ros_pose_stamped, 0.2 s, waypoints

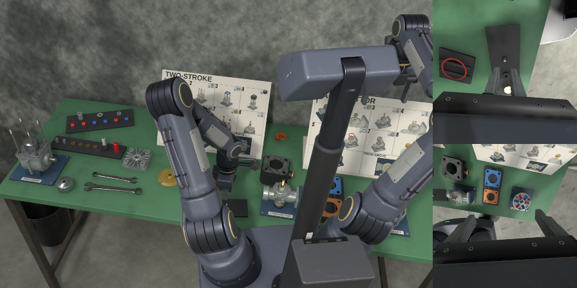R 366 -332 429, 0 0 -100, 0 -100 0, 110. L 341 123 82, 0 0 -100, -96 27 0, 18. Base. Camera -546 266 1137, 73 -9 -68, -10 -99 2
right_pose: {position: {x: 0.3659, y: -0.3318, z: 0.4286}, orientation: {x: -1.000, y: 0.001, z: 0.001, w: 0.001}}
right_gripper: {position: 0.1100}
left_pose: {position: {x: 0.3407, y: 0.1230, z: 0.0824}, orientation: {x: 0.606, y: -0.796, z: 0.001, w: 0.000}}
left_gripper: {position: 0.0184}
base: {forward: 0.0000, left: 0.0000, turn_left: 0.000}

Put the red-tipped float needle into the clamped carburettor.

right_pose: {position: {x: 0.3654, y: -0.3325, z: 0.4285}, orientation: {x: -1.000, y: 0.001, z: 0.001, w: 0.001}}
left_pose: {position: {x: 0.3396, y: 0.1232, z: 0.0828}, orientation: {x: 0.606, y: -0.795, z: 0.003, w: -0.002}}
base: {forward: 0.0000, left: -0.0005, turn_left: 0.000}
